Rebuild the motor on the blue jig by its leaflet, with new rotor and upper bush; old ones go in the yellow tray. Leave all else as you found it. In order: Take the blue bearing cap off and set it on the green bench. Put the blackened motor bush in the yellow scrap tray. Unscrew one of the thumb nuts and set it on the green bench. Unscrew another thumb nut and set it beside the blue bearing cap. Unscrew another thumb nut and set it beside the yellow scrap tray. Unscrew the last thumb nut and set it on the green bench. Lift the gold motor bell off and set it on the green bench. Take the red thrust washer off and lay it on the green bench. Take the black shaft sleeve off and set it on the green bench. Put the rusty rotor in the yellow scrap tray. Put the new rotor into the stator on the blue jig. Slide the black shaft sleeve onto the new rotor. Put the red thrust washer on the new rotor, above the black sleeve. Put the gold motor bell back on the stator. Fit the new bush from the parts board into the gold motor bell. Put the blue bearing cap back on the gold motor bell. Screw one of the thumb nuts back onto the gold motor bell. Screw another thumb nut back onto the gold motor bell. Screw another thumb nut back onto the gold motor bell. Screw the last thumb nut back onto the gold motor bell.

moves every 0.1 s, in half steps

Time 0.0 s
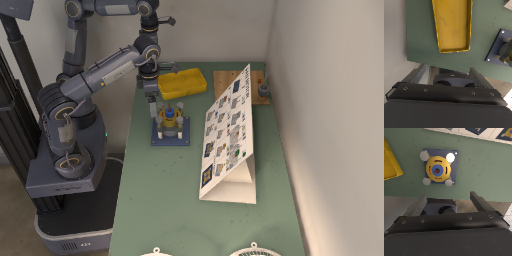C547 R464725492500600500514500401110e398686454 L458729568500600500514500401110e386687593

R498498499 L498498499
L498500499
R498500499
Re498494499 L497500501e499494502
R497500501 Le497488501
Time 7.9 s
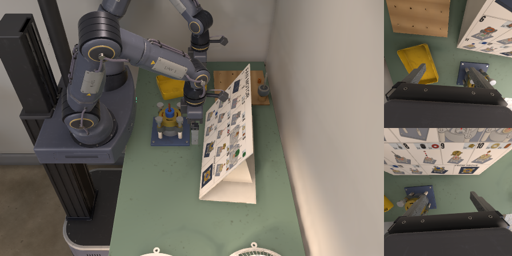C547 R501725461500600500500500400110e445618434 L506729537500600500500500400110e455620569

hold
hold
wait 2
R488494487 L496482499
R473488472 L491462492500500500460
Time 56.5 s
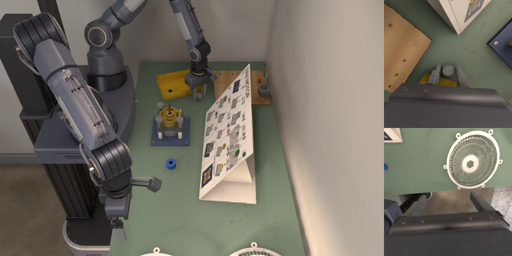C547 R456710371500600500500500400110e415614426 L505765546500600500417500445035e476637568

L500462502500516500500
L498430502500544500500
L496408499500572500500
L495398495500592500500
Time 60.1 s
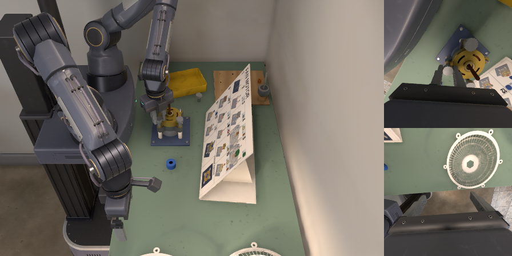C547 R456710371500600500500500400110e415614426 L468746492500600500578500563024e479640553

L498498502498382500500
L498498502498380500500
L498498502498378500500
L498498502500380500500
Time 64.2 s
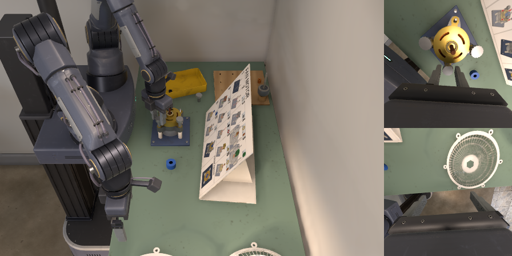C547 R456710371500600500500500400110e415614426 L467745492500600500568500426033e436621519

L497498504500618500500
L498498502500620500500
L498500502500618500500
L500500502500618500500
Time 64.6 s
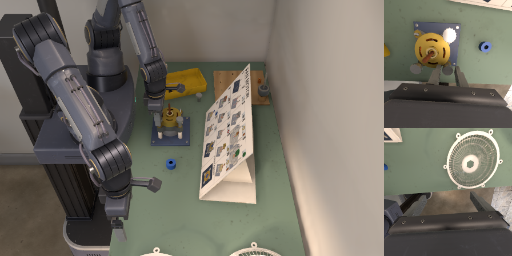C547 R456710371500600500500500400110e415614426 L467745492500600500485500401033e444620527

L500498502500618500500
L498498502500620500500
L498500502500616500500
L498500502500618500500
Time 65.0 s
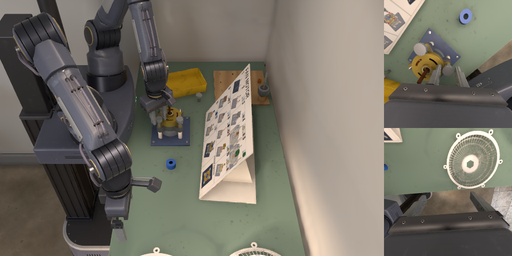C547 R456710371500600500500500400110e415614426 L467745492500600500413500451033e453622533

L497500504500618500500
L497498504500616500500
L498498502500618500500
L500500500500622500500
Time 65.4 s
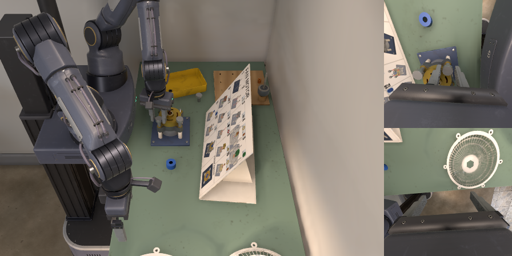C547 R456710371500600500500500400110e415614426 L467745492500600500407500537033e461625540

L500500502500618500500
L497498504500618500500
L497500504500618500500
L498500502500620500500
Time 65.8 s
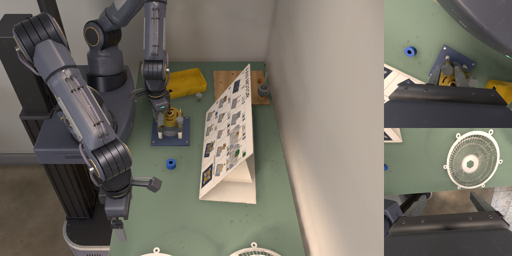C547 R456710371500600500500500400110e415614426 L467745492500600500471500596033e469630546

L498498500498620500500
L498500502498618500500
L499500504500618498500
L498500502500620498500
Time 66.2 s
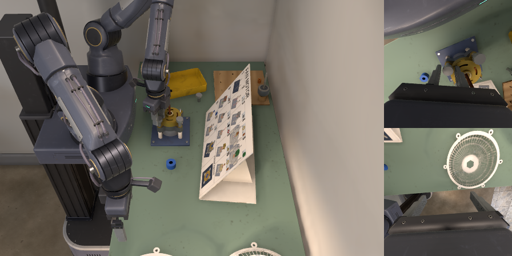C547 R456710371500600500500500400110e415614426 L468745492500600500556500583033e476636551

L498498502500620500500
L498500502500612500467
L500500502500580500500
L498500502500546500500
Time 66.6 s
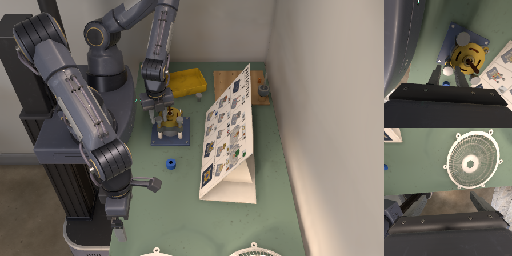C547 R456710371500600500500500400110e415614426 L468745492500600500596500527033e481642555

L498498502500518500500
L498498502500506500500
hold
hold
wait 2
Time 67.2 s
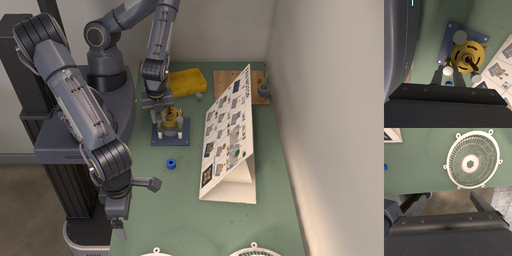C547 R456710371500600500500500400110e415614426 L468745492500600500598500522024e482643555

L498498502500464500500
L498498502500426500500
L498498502500402500500
L498498502500388500500
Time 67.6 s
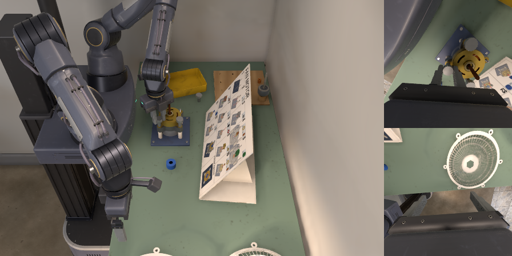C547 R456710371500600500500500400110e415614426 L468745492500600500578500562024e479639553

L498498502500382500500
L498498502498382500500
L498498502498382500500
L498498502500380500500
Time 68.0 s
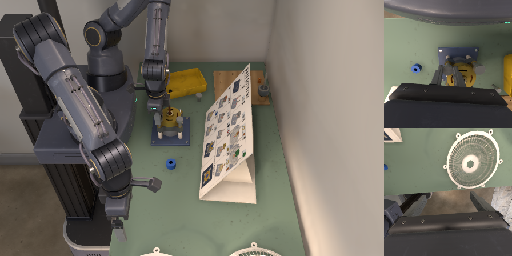C547 R456710371500600500500500400110e415614426 L468745492500600500500500600024e472633548

L498498502500382500500
L498498502500380500500
L498498502500380500500
L498498502500380500500
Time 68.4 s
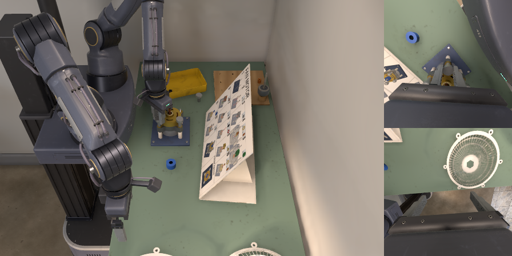C547 R456710371500600500500500400110e415614426 L468745492500600500422500563024e465627543

L498498502500378500500
L498498502500378500500
L498498502500382500500
L498498502500380500500
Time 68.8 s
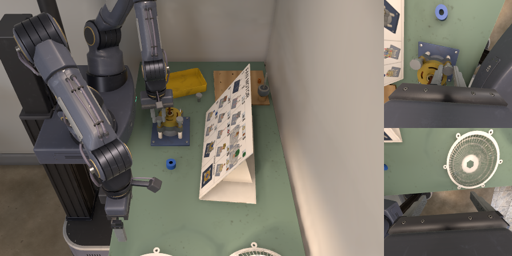C547 R456710371500600500500500400110e415614426 L467745492500600500402500478024e457623537

L498498502500380500500
L498498502500382500500
L498498502500380500500
L498498502500382500500
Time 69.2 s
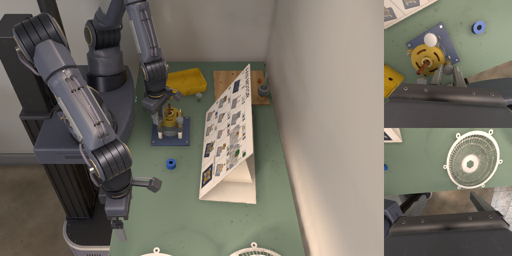C547 R456710371500600500500500400110e415614426 L467745492500600500457500410024e448621530

L498498502500382500500
L498498502500380500500
L498498502500382500500
L498498502500382500500
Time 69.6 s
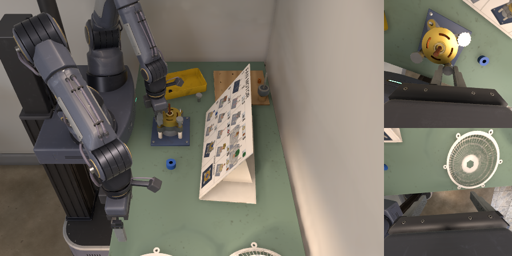C547 R456710371500600500500500400110e415614426 L467745492500600500544500410024e440620523

L498498502500382500500
L498498502500382500500
L498498502500382500500
L498498502500380500500e462508466
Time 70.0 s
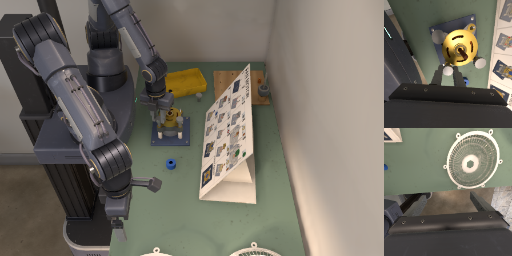C547 R456710371500600500500500400110e415614426 L468745492500600500598500478024e431621516

L498498502500382500500
L498498502500386500510
L498498502500418500509
L498498502500456500500
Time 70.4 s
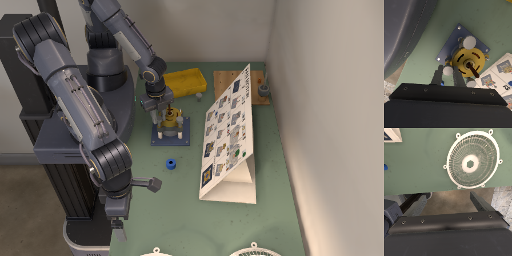C547 R456710371500600500500500400110e415614426 L467745492500600499585500553030e423624509

L499498504500482500500
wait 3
L498500502
hold
hold
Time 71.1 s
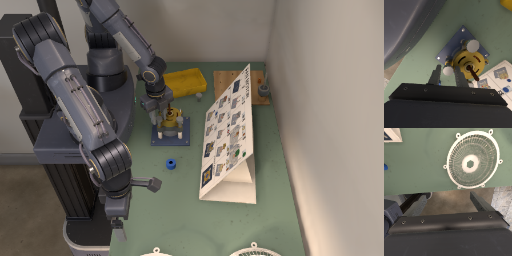C547 R456710371500600500500500400110e415614426 L467745492500600500581500559033e423624508

L500500502500534500500
L500500502500572500500
L500498502500598500500
L498498502500612500500
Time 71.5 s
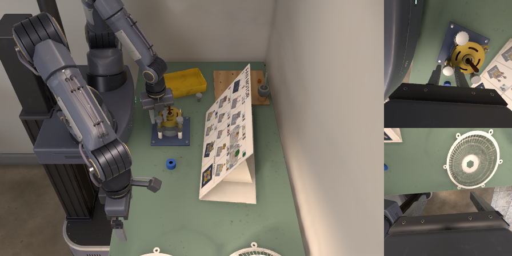C547 R456710371500600500500500400110e415614426 L467745492500600500599500516033e428622512

L498498502500616500500
L498498502500620500500
L500498502500620500500
L500500502500620500500
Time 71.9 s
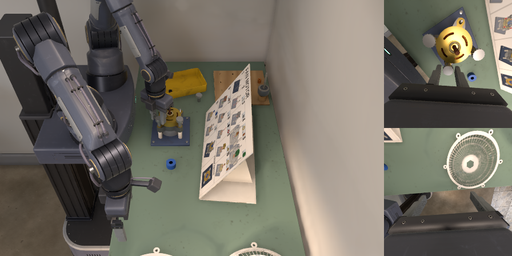C547 R456710371500600500500500400110e415614426 L467745492500600500575500434033e436620520

L500500502498618500500
L498498502498620500500
L497498504500618500500
L498500502500618500500
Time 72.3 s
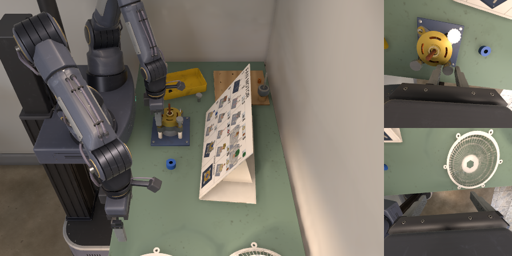C547 R456710371500600500500500400110e415614426 L467745492500600500495500400033e445620527

L500500502500618500500
L500498502500618500500
L498498502500620500500
L498500502500620498500
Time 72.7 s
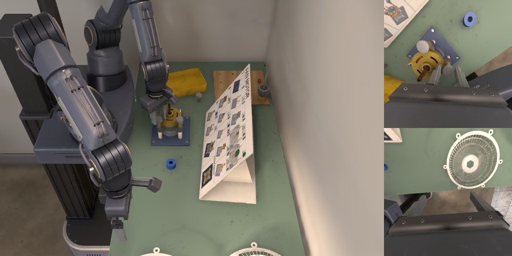C547 R456710371500600500500500400110e415614426 L468745492500600500419500442033e454622534

L497500504500616498500
L498500502500618500500
L498500502500622500500
L498498502500620500500
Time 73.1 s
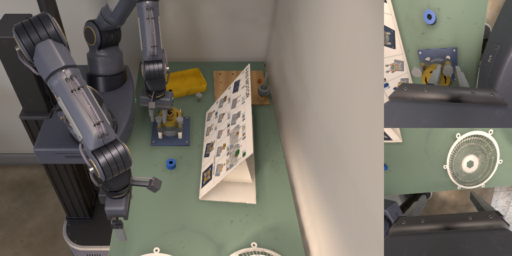C547 R456710371500600500500500400110e415614426 L468745492500600500404500527033e462625540

L497498504500616500500
L500500502500618500500
L498500502500620500500
L498498502500620500500
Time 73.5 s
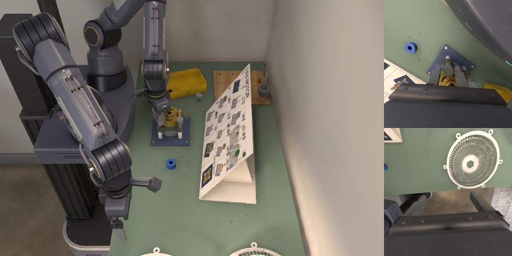C547 R456710371500600500500500400110e415614426 L468745492500600500460500592033e470630546

L498498502500618500500
L498500502500618500500
L500500502498620500500
L500500502498618500500
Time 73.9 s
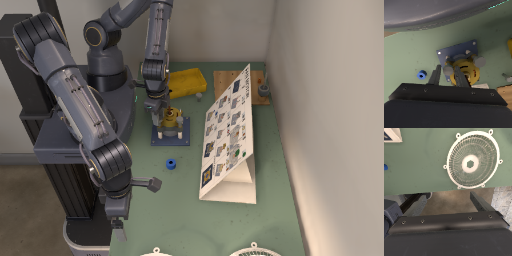C547 R456710371500600500500500400110e415614426 L467745492500600500546500589033e476636551

L497500504500620500500
L498500502500614498467
L498498502500582500500
L498498502500546500500
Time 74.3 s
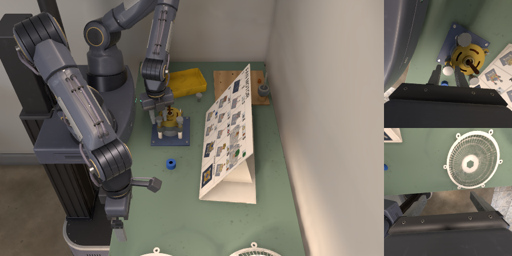C547 R456710371500600500500500400110e415614426 L467745492500600500595500530033e481642555

L498498502500520500500
L498500502
hold
hold
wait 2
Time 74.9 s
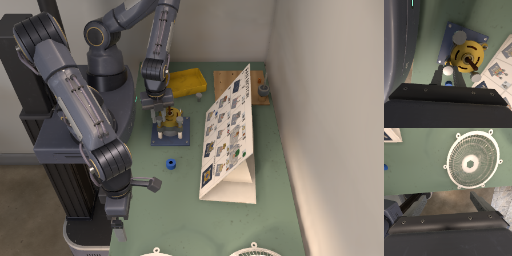C547 R456710371500600500500500400110e415614426 L468745492500600500598500522024e482643555

L498500502500464500500
L498500502500426500500
L498500502500402500500
L498500502500388500500
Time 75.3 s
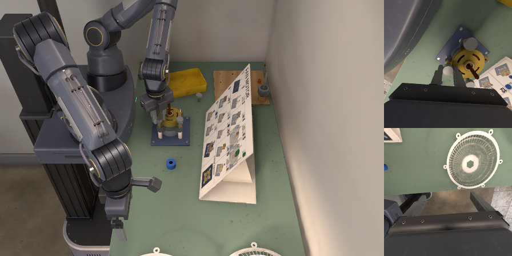C547 R456710371500600500500500400110e415614426 L468745492500600500578500562024e479639553

L498500502498380500500
L498500502498380500500
L498500502500378500500
L498500502500380500500e473478480
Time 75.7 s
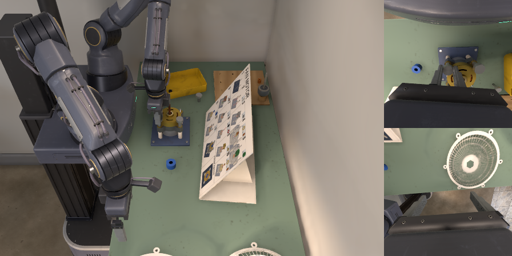C547 R456710371500600500500500400110e415614426 L468745492500600500501500600024e472633549

L498500502500380500500
L498500502500378500500
L498500502500380500500
L498500502500378500500
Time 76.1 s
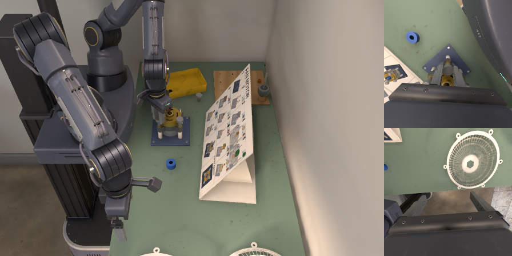C547 R456710371500600500500500400110e415614426 L468745492500600500422500563024e466628544

L498500502500380500500
L498500502500382500500
L498500502500382500500
L498500502500380500500
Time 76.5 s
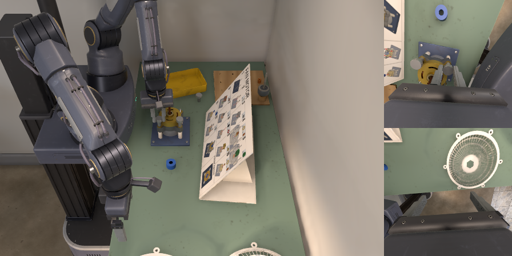C547 R456710371500600500500500400110e415614426 L467745492500600500402500479024e458623538

L498500502500380500500
L498500502500378500500
L498500502500380500500
L498500502500382500500
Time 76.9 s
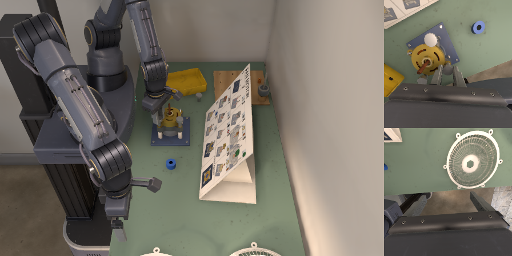C547 R456710371500600500500500400110e415614426 L467745492500600500457500410024e449621531

L498500502500382500500
L498500502500382500500
L498500502500380500500
L498500502500382500500
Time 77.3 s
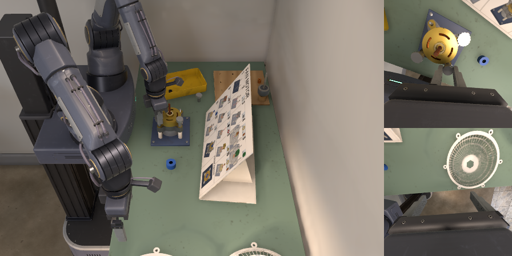C547 R456710371500600500500500400110e415614426 L467745492500600500543500410024e441620524

L498500502500382500500
L498500502500378500500
L498500502500382500500
L498500502500382500500
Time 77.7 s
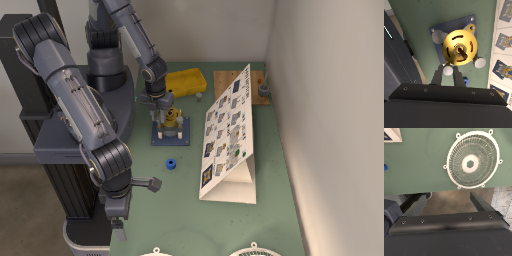C547 R456710371500600500500500400110e415614426 L468745492500600500597500478024e432621517

L498500502500382500500
L498500502500386500510
L498500502500420500509
L498500502500456500500
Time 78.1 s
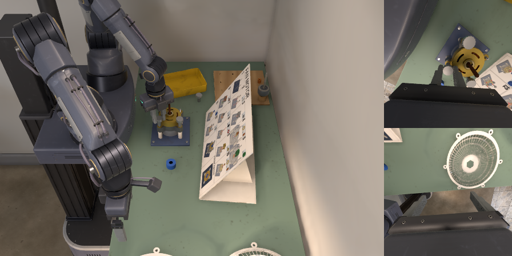C547 R456710371500600500500500400110e415614426 L468745492500600500585500553024e423624509

L498500502500482500500
hold
hold
hold
hold
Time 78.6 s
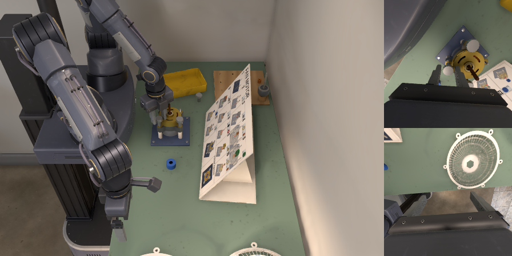C547 R456710371500600500500500400110e415614426 L467745492500600500580500560033e423624508

L498500502500536500500
L498500502500574500500
L499498504500598500500
L499498504500610500500
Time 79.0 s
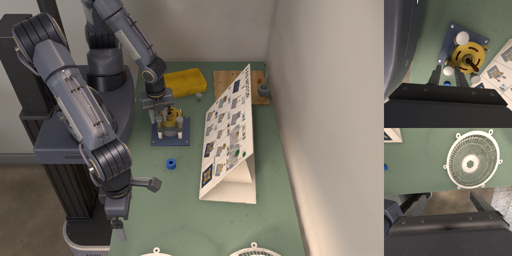C547 R456710371500600500500500400110e415614426 L467745492500600500598500518033e427622513

L500498502498618500500
L500500502498620500500
L500500502500620500500
L498498502500618500500
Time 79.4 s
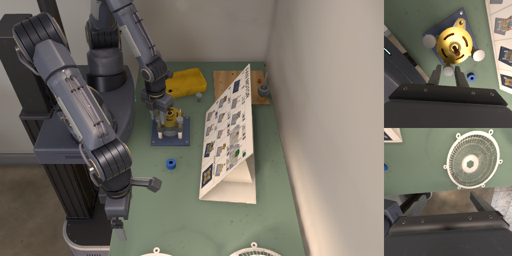C547 R456710371500600500500500400110e415614426 L467745492500600500576500434033e436620520

L498498500500620500500
L498500502500618500500
L500498502500616500500
L499498504500618500500
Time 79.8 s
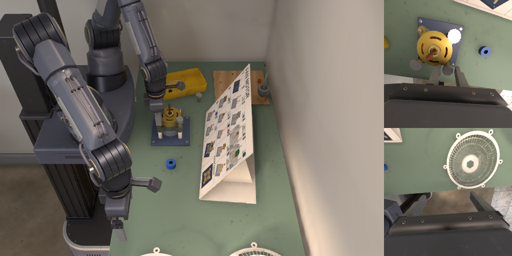C547 R456710371500600500500500400110e415614426 L467745492500600500497500400033e445620527

L498500502500620500500
L498500502500618500500
L498498502500620500500
L498498502500620500500
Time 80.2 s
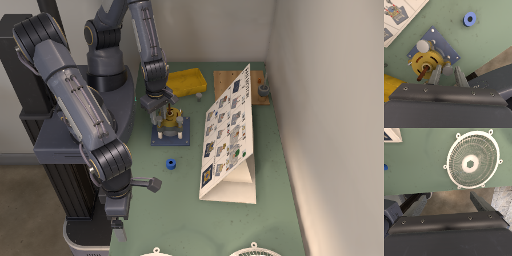C547 R456710371500600500500500400110e415614426 L467745492500600500419500442033e453622534

L498500502500616500500
L500500502500620500500
L498500502500622500500
L497500504500618500500
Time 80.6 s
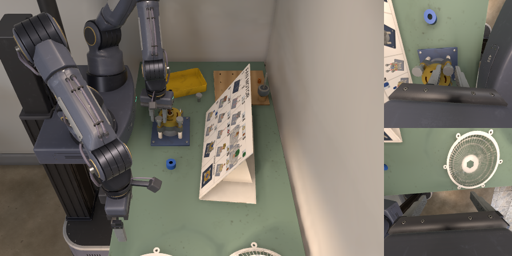C547 R456710371500600500500500400110e415614426 L468745492500600500403500526033e462625541

L497500504500618500500
L498498502498620500500
L498498502498618500500
L500500502500618500500
